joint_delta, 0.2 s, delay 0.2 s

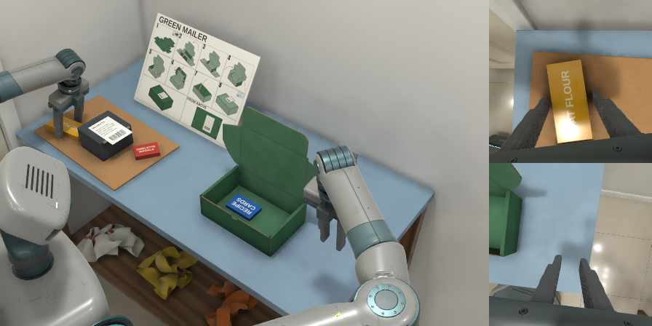R joints 102 32 -93 96 94 -88 52, 657 -147 164, 14 2 -99, 20 -98 1, 32. L joints 79 86 -85 81 76 -88 108, 445 784 27, -9 23 -97, 93 36 0, 77. Torso joints 569. Base. Camera -82 -721 1237, 47 57 -67, 77 -64 0

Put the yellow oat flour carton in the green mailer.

R502500498500502502499500 L501499497499501501499495 B500500500
